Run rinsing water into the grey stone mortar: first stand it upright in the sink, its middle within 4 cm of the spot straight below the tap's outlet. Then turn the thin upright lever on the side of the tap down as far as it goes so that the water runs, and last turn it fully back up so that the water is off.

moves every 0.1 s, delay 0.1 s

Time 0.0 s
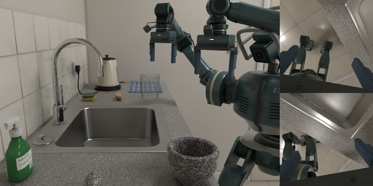C513 R523527523500600501428499569110e553508582 L558531449499600500428499569110e629501448

hold
L500499500
L500498500
R500501500e499497502 L500496500e500495500
Re498495504 L500493500e500491500
Re498495505 L500491500e501489499
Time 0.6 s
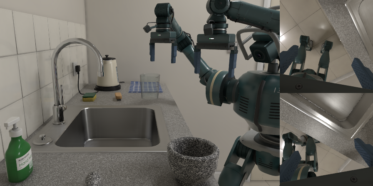C513 R523527523500600501428499569110e552507583 L558530449499600500428499570110e629499448

Re497494505 L500489500e500489500
Re497493506 L500487500e500487500
Re497492506 L500485500e500485500
Re496491506 L500483500e500483500
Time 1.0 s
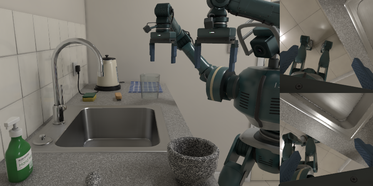C513 R523527523500600501428499569110e551504585 L558524449499600500428499569110e629493448

Re495491507 L500482500e500481500
R500501499e495490507 L500481500e500480500
Re495490507 L500480500e500480500
R501500500e495490506 L500479500e499480500
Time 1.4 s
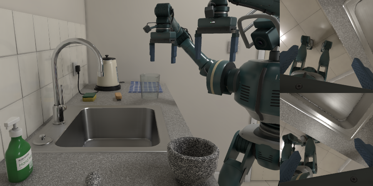C513 R523528523500600501428499569110e549500588 L558516449499600500428499569110e629485448

Re495491506 L500479500e499481500
Re495491506 L500478500e499481501
Re495491505 L500478500e499481501
Re495491505 L500478500e499480501
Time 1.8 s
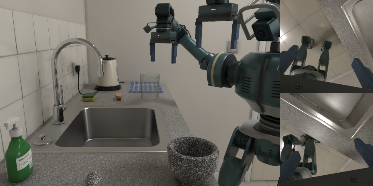C513 R523528523500600501428499569110e547496590 L558506449499600500428499569110e629476448

Re495491505 L500479500e499480500
R501500499e495491504 L500480500e500480500
Re495491504 L500481500e500480500
Re495492504 L500481500e500480499
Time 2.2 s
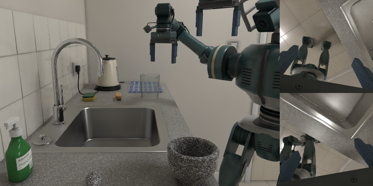C513 R523528523500600501428499569110e544492592 L558497449499600500428499569110e629467448

Re495492504 L500482500e501479499
Re495492504 L500485500e502479499
Re496493503 L500487500e502482499
R500499500e497494502 L500488500e501486499
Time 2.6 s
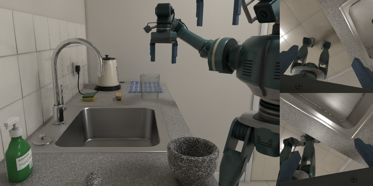C513 R523528523500600501428499569110e542488594 L558490449499600500428499569110e629459448

Re498496502 L500490500e500490500
L500492500e500493500
R500499500 L500495500e499495500
L500497500e500497500
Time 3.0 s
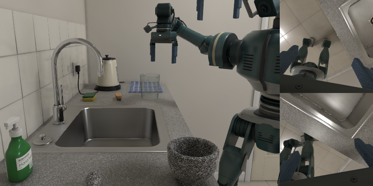C513 R523527523500600501428499569110e542487594 L558486449499600500428499569110e629455448

hold
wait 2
R499500500
R497501499498501499500
R494503498495502498500
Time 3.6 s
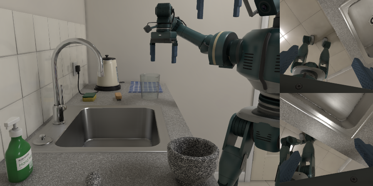C513 R522527523500600500428500570110e541488594 L558485449499600500428499569110e629455448

R491505498493504498500
R487507497492505497500e496519505
R484509494490506496500e495521504
R482511491488506495500e492528502
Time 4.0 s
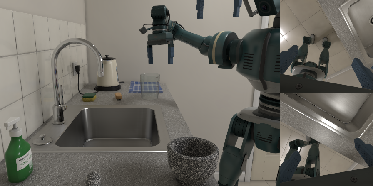C513 R518530522504599489433511573110e539496596 L558485449499600500428499569110e629455448

R481515488488506494500e490535501
R480519483487506494500e487537495
R480521477487506493500e485539491
R481523470488505492500e482540485
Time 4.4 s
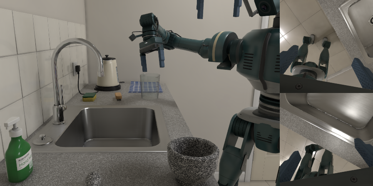C513 R509537515512594469442532575110e534513594 L558485449499600500428499569110e629455448

R483525463488503492500e481541477
R487525454489501493500e480535470
R491524446491499493500e479531463
R496521440493498495500e479526456
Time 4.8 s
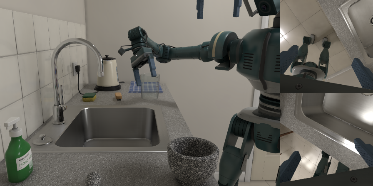C513 R503548498522586453450551570110e525529581 L558485449499600500428499569110e629455448

R502519435495496497500e481521451
R507515431496495499500e482513446 L500500500
R512511429498494501500e485506444
R516508430499493503500e488499442
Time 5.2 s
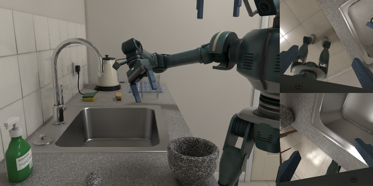C513 R504556469530581450448558563110e518535557 L558485449499600500428499569110e629455448

R519504433500492506500e491490442
R521500437502492509500e496486445
R521497443502493511500e499481448
R520496449502494512500e502477453
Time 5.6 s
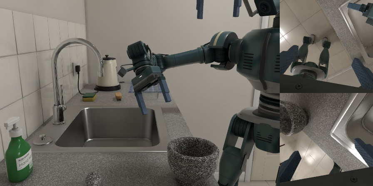C513 R513557440527585455435551557110e516529532 L558485449499600500428499569110e629455448

R517494456502494513500e505476458
R515493462501495513500e508477463 Le500498500
R512492468501496512500e509480468
R509492473501496512500e509481473 Le501498499
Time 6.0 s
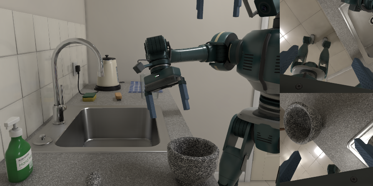C513 R521555421514590459423536552110e519519515 L558485449499600500428499570110e629454448

R507493479501497510500e508484480
R505495485500498508500e507487485 Le499503501
R504495489500499506500e505489491
R502497494500499503500
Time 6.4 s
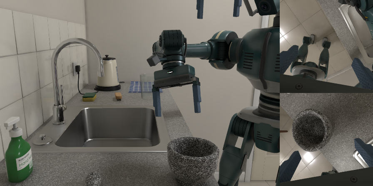C513 R524552413503592460416524549110e523513507 L558486449499600500428499569110e629455448

R500498498500500501500
hold
hold
hold
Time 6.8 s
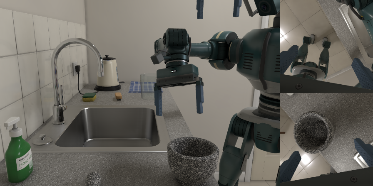C513 R524552412501592460416522549110e523513507 L558485449499600500428499569110e629455448

R498508495500500500488
R495517490500500500466
R492527485
R490532483500500500465
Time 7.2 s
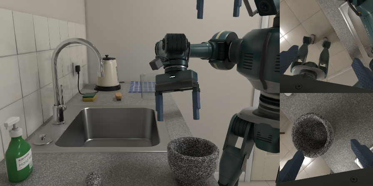C513 R522558408502592460416522549087e525516503 L558485449499600500428499569110e629455448

R492533484
R495532486500500500473
R497529488
R499527491499500500484
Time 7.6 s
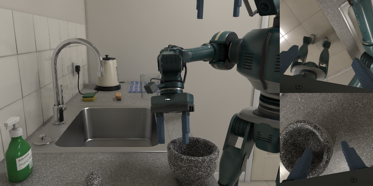C513 R519572401502592461416523549051e530523496 L558485449499600500428499569110e629455448

R500524494
R500520495
R500511497
R500503499
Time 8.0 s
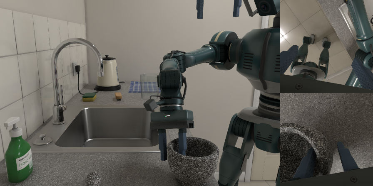C513 R519581399502592460416523549044e532527494 L558485449499600500428499569110e629455448

hold
R500500500500500501460
R500500500500500500460
R500499500500500500460
hold
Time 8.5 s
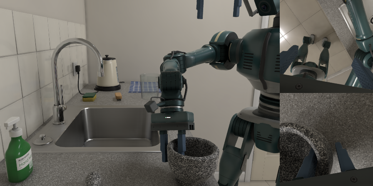C513 R520581399502592460416523549028e532527494 L558485449499600500428499569110e629455448

hold
hold
R501498500
R500488501
